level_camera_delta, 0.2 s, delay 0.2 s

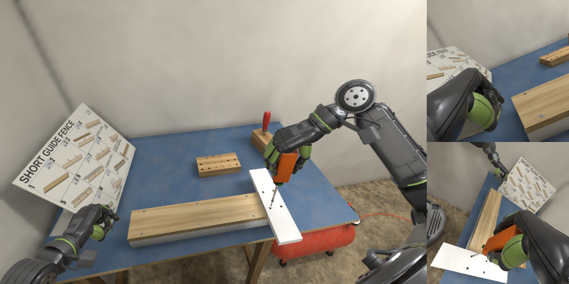R 181 378 355, -1 100 -3, -100 -1 -2, 35, tips 15 22 124, 21 71 125, 4 71 125, -12 70 121, -28 67 110. L -287 540 312, 28 83 48, 16 46 -88, 0, tips 21 -44 80, 17 -48 124, 6 -44 75, -10 -40 66, -22 -38 59. Base. Camera 1448, 0 63 78, 100 0 0

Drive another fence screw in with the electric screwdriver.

R500503500500500500485t502547478i499472490m501484494r501493498l500501500 L500500500500500500500t500500500i499500500m500501500r500500500l501500501 B500500500
